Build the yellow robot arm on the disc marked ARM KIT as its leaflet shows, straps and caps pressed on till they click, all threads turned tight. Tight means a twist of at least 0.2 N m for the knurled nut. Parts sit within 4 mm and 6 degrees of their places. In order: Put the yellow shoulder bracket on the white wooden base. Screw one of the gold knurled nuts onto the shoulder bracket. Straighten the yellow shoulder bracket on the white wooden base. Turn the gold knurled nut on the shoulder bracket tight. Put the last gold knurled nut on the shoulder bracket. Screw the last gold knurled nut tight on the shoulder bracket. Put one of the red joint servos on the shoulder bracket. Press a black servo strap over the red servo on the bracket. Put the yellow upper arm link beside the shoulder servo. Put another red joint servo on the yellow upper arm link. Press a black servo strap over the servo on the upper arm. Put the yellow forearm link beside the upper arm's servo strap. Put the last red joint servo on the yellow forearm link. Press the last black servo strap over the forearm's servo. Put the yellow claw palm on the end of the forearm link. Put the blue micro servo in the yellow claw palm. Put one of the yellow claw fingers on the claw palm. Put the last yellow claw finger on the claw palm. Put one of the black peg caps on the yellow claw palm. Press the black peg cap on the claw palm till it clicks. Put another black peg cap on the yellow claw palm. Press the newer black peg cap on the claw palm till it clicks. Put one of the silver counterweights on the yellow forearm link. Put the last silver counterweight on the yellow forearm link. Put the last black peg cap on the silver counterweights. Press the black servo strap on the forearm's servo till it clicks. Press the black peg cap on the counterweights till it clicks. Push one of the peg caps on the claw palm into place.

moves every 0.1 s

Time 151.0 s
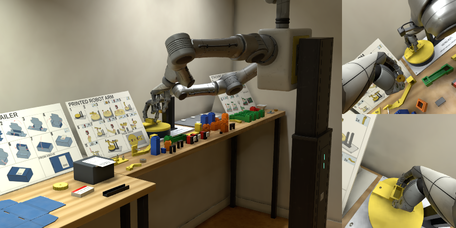C511 R470623846486598483420499560039t514523634i526578635m507578635r489546560e582578869 L485600794500600500573500432019t516466633i526430635m507431635r489453560e507520692

R502504500t502533490 Lt496487496
R502504500t502533490 Lt496487496
R502504500t502533490 Lt496487496
R502504500t502533490 Lt496487496
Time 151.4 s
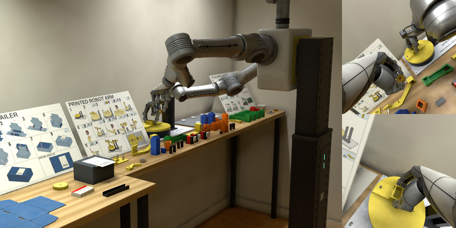C511 R470625846486598483420499560039t514523634i526578635m507578635r489546560e583579868 L485600794500600500573500432019t516466633i526430635m507431635r489453560e507520692

R502504500t502533490e497497500 Lt496487496
R502503500t502533490e497497501 Lt496487496
R502501500t501533490e497497500 Lt496487496
Rt501533490 Lt496487496
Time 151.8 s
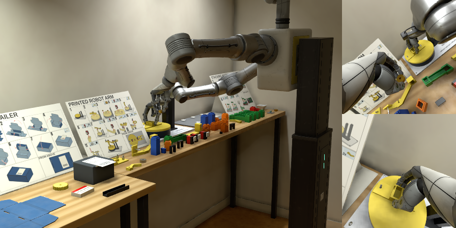C511 R470626846486597483420499560039t514523634i526578635m507578635r489546560e582578869 L485600794500600500573500432019t516466633i526430635m507431635r489453560e507520692

Rt501533490 Lt496487496
Rt501533490 Lt496487496
Rt500520495i499490498m500490497 Lt496487496
Rt500504500i500498500m500498500 Lt496487496
Rt500499500i500501500m500501500 Lt496487496
Lt496487496
Rt500500499i500501500 Lt496488496
Rt500499500m500501500 Lt496488496
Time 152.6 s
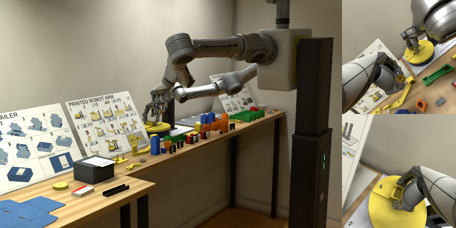C511 R470626846486597483420499560043t514521634i526580636m507580636r489546560e582578869 L485600794500600500573500432019t516466633i526430635m507431635r489453560e507520692

Rt499496500i500504500m500504500 Lt496487496
Rt499493500i500507500m500507500r500498504 Lt496487496
Rt499496500i500505500m499504500r500499506 Lt496487496
Rt500499500i500501500m499501500r500500507 Lt496487496
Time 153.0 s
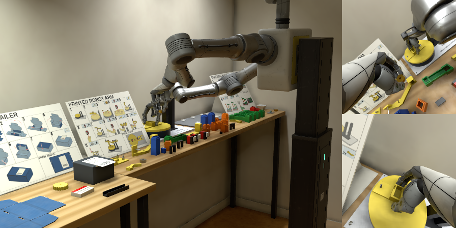C511 R470627845486597483420499560055t513515634i526586636m507586636r489545564e582578869 L485600794500600500573500432019t516466633i526430635m507431635r489453560e507520692

Rm500499500r500499506 Lt496487496
Rt500501500m500499500r500499505 Lt496487496
R502495500r500499503 Lt496487496
R502488500 Lt496487496
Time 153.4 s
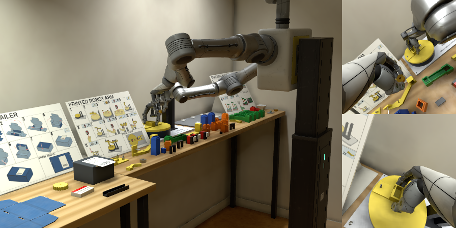C511 R470626845486597483420499560053t513516634i526586636m507585636r489544571e582578869 L485600794500600500573500432019t516466633i526430635m507431635r489453560e507520692

R504479501 L502495500t496487496
R509469503501498499500 L502488501t495487496
R518463508501495499500 L498482507500497500500t495487496
R532461514502490498500e514494538 L490481519500491500500t495487496
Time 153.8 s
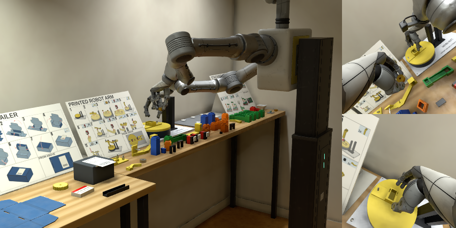C511 R474614847487598484418499558053t513516634i526585636m507585636r489544571e584577875 L485595795500600500575500433019t516466633i526430635m507431635r489453560e507518693

R543462519503487497500e521494546 L481483533500485500500t495487496
R549465521503485497500e525494546 L474485546500479500500t495488496
R551470521503485497500e528494544 L470486552499476501500t495488496
R554478522504484497500e533494543 L468487554499475501500t495487496
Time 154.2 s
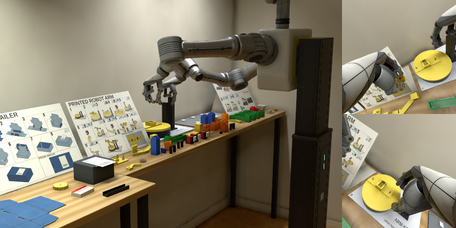C511 R494599855492599487408498540053t513516634i526585636m507585636r489544571e596575896 L474589813501600500590499457019t516466633i526431635m507431635r489453560e497523713

R557487522505482497500 L470494551500476501500t495487496
R560496523505482497500 L475510545500478502500t495487496e488518566
R560502523504483497500 L481529534500483502500t495487496e495525553
R556504521504483497500 L490544518500491502500t495487496e500529532
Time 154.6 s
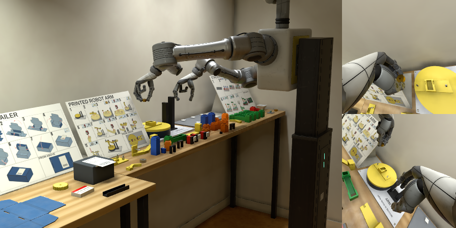C511 R518597865497600493401498516053t513516634i526585636m507585636r489544571e616574912 L462594832501600500599499487019t516466633i526431635m507431635r489453560e492531739

R550504519504484498500 L498551504t495487496
R542503515503487498500 L501547499t495487496
R534502512502490498500 L501538498t495487496
R527503510502492499500 L501529499t495487496
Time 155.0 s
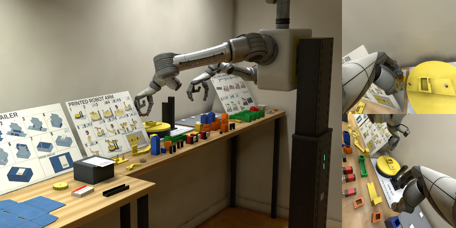C511 R537599872499600498400499496053t513516634i526585636m507585636r489544571e634571922 L461613833500600500599500490019t516466633i526431635m507431635r489453560e493542743

R520502508501494499500 L501521499t495487496
R514501505500496499500 L501514499t495487496
R509500503 L501509499t495488496
R507500502501499500500 L501506499t495488496
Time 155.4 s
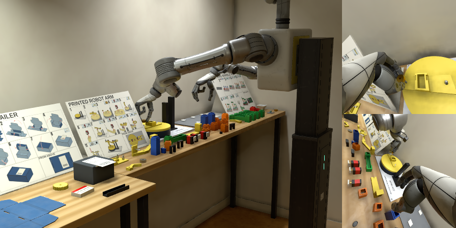C511 R543599875500600499401500490053t513516634i526585636m507585636r489544571e641569925 L461620834500600500599500490019t516466633i526431635m507431635r489453560e494547744

R505500501501499500500 L501504499t495487496e500500504
R504500500 L501502500t495487496
R502499500500499500500 Lt495487496
R501499500 Lt495488496
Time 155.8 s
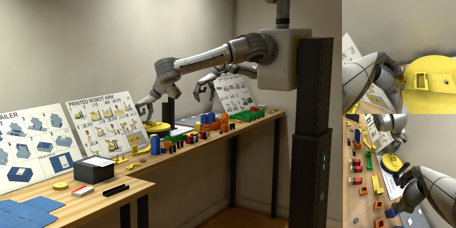C511 R545599876500600500401500489053t513516634i526585636m507585636r489544571e643569925 L461622834500600500599500490019t516466633i526431635m507431635r489453560e494547744

L501499499t495488496
Lt495487496
Lt495487496
Lt495488496
Lt495488496
R501500499 L502499500t495488496
Lt495487496
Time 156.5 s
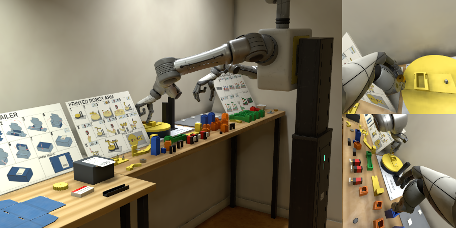C511 R544600876500600500401500488053t513516634i526585636m507585636r489544571e643569925 L462622834500600500599500490019t516466633i526431635m507431635r489453560e494547744

Lt495487496
R501499499 Lt495488496
Lt494488496
Lt494488496
L501499500500500499500t494488496
L501500501t494487496
L501501501500500499500t494487496
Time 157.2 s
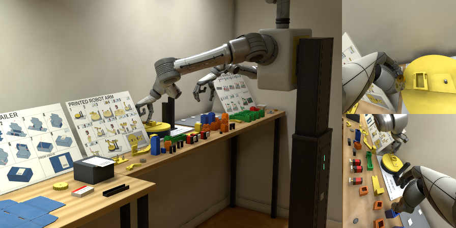C511 R544600875500600500401500488053t513516634i526585636m507585636r489544571e643569925 L462622834501600500599499490019t516466633i526431635m507431635r489453560e494547745

L501503500t494487496
L501504499t494488496
L501505499t494488496
L501505499t494487496
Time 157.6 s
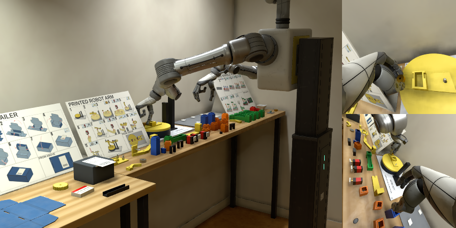C511 R544600875500600500401500488053t513516634i526585636m507585636r489544571e643569925 L462624834502600500599499490019t516466633i526431635m507431635r489453560e495548745

L501504499t494487496
L501504500t494488496
L502504500t494487496i500506498
L502504499t494487496
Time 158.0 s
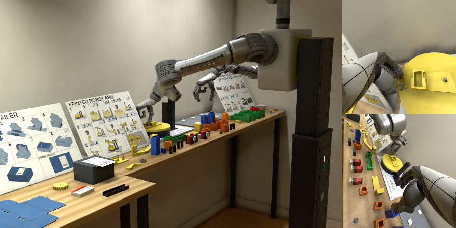C511 R545599875500600500401500488053t513516634i526585636m507585636r489544571e643569925 L462626834501600500599499490019t516466633i526431634m507432634r489453560e495549745

Lt494487496
L501499500t494487496i499505499
Lt494487496
Lt494487496
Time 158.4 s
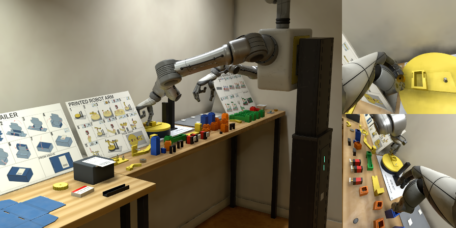C511 R544600875500600500401500488053t513516634i526585636m507585636r489544571e643569925 L462626834501600500599499490019t516466633i526431635m507432634r489453560e495549745

Lt494487496m500506498
Lt494487496
Lt494487496
L502500500500505500500t494487496
L502499501500515501500t494487496
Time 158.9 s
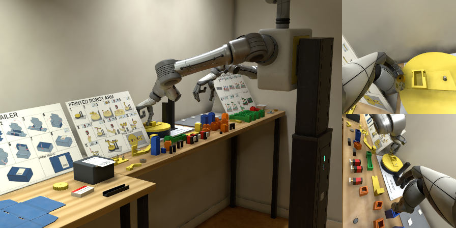C511 R544600875500600500401500488053t513516634i526585636m507585636r489544571e643569925 L462626834501600500599499484019t516466633i526431635m507432635r489453560e495549744

L502499501501529501500t494487496
L501499500501545500500t494487496e497483476
L502499500501554500500t494487496
L503500500501557500500t494487496e494466492
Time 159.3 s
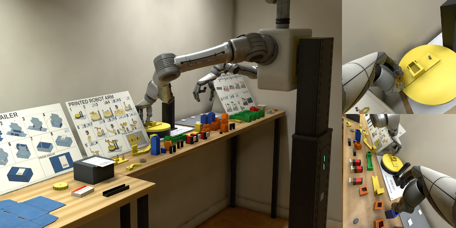C511 R544600875500600500401500488053t513516634i526585636m507585636r489544571e643569925 L462626834500600499566500425018t516466633i526431635m507431635r489453560e494542735

L502499500501551499500t497493498i499503499m500504499
L502499500501536499500t499500500i500501500m500501500
Lt500501500i500499500m501500500
L502498500500494500500m500499500
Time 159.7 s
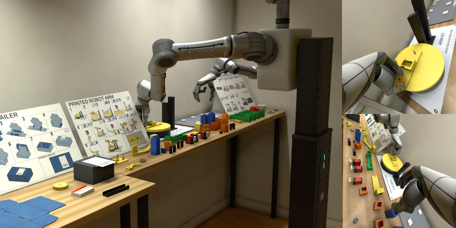C511 R544600876500600500401500488053t513516634i526585636m507585636r489544571e643569925 L462626834500600500531500405022t515469634i526431635m507430635r489453560e491527739

L502499499500474500500
L501499499500457500500t500499500
L499499499500447500500e507540504
L499499500500444501500m500503499
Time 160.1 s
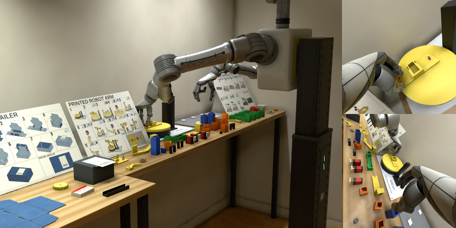C511 R544599875500600500401500488053t513516634i526585636m507585636r489544571e643569925 L462626834502600500581499442022t516468634i526430635m507429635r489453560e494543735

L500498501500444502500m500503499e504526533
L501498501500444502500
L501498501499444501500m500503499e507522549
L501499500498444501500
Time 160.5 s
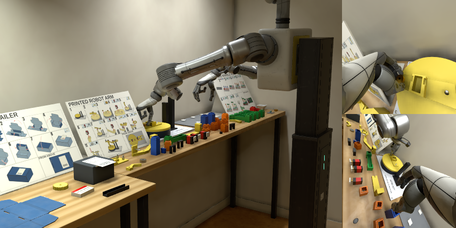C511 R544600875500600500401500488053t513516634i526585636m507585636r489544571e643569925 L462626834501600502598499521022t515468634i526430635m507430635r489453560e496553749

L501498500498451501500t500496499i499500500r500504511e510515550
L501498500498465501500t501489498i499503500m500504499r500503508
Lt501484496i499506499m499507498r500501502
L501498499499505501500t501486496i499507498m499508497
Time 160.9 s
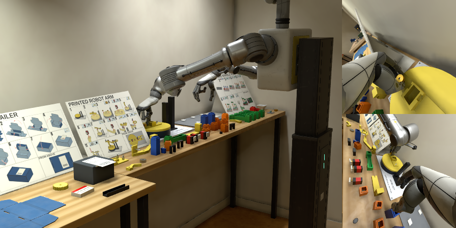C511 R544600876500600500401500488053t513516634i526585636m507585636r489544571e643569925 L462626835500600500583499556018t516465633i526430635m506430635r489456566e499558763

L501498498500524501500t501486496i499509498m500510497r500500497
L500498498500541500500t501486496r500499497
L500498498500551500500t500486496m500509497e490481458
L501498499501555500500t500487496i498506498m500508497r500499497
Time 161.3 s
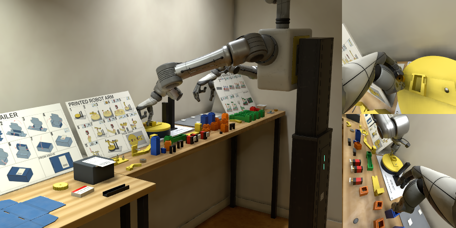C511 R545600875500600500401500488053t513516634i526585636m507585636r489544571e643569925 L462626834500600499600500497018t516466634i526432635m506431635r489455563e496553749

L501499499501556500500t500489497i499504499m500506498e495479458
L501499499501556500500t500492498i499503499m500505498r500499498
L501499499501555499500t500492498e496473475
L502499499501556499500t500493498m500504498
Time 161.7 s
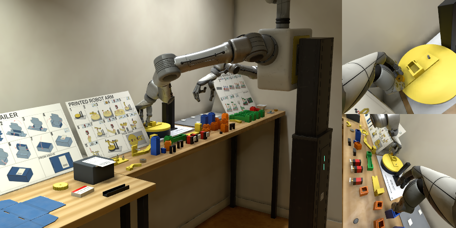C511 R544600875500600500401500488053t513516634i526585636m507585636r489544571e643569925 L462626834500600498565499424019t516466634i526431635m506431635r489454561e494542735

L502499499502549499500t500496499i500502499m500503499e492458508
L501498500502534499500t500499500i500501500m500501500
Lt500501500i500499500m500500501
L502498500500493500500m500499500
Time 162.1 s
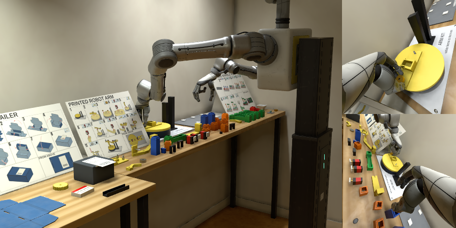C511 R544600876500600500401500488053t513516634i526585636m507585636r489544571e643569925 L462626834500600500531500405021t516468634i526431635m506430636r489454560e491528738

L502499500500474500500t500500499i500498500
L501500499500458500500t500500499m500499499
L500499499500448501500t500501500m500499500e507540505
L500498501500444501500
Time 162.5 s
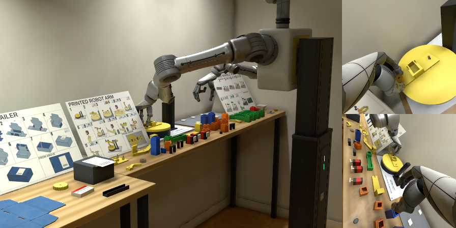C511 R544599875500600500401500488053t513516634i526585636m507585636r489544571e643569925 L462626834501600500581499442024t515468634i526429635m506427635r489454560e494544734

L500498502500444501500
L500499501500444501500r500501501e505524542
L500498500499444502500m500501500
L500497500498444502500t500501500r500501503
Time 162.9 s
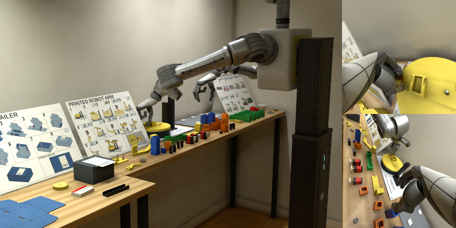C511 R544600875500600500401500488053t513516634i526585636m507585636r489544571e643569925 L461626834501600502598499520025t515469634i526429635m506428636r489455561e497554749

L502498500498450501500t500498500i500502500m501503499r500502510e511517550
L502499500498464501500i500501500m501501499
Lt500493499i499503500m500503499r500500504
L501498499499505501500t501488496i499506498m500505498r500499497
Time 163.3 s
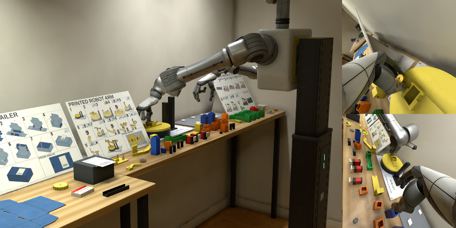C511 R544600876500600500401500488053t513516634i526585636m507585636r489544571e643569925 L462626835500600500582500557021t516467634i526430635m507430635r489456570e500559762

L501498499500525501500t501488496m500506498r500500497
L500498498500542500500t500489497i499507498r500500497e490485465
L500498498500552500500t501488497i499508498m500506498r500500497
L500498499501555500500t501486496m500507498e492479455
